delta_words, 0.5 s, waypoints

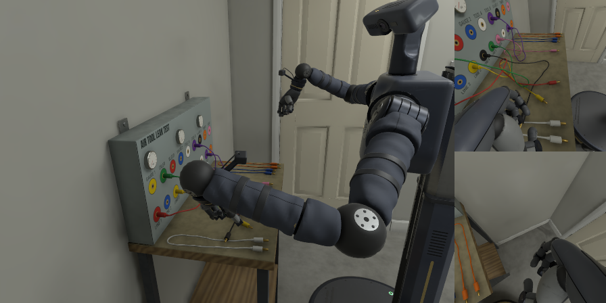R 261 319 1298, -14 85 -50, -40 42 82, 11, tips 17 28 106, 17 66 108, 6 43 74, -10 40 66, -22 39 60. L 7 419 611, 49 87 2, 28 -13 -95, 12, tips 18 -28 106, 17 -66 108, 6 -44 74, -10 -40 66, -21 -39 60. Base. Camera 1369, -2 35 94, 100 5 0

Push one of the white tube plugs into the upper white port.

R right 0 close 1t500500500i500500500m500500500l500500500 L right 19 down 45 near 10 tipaway 7 cw 26 open 1t500500500i500500500m500500501r500500500l501500499 B500500500
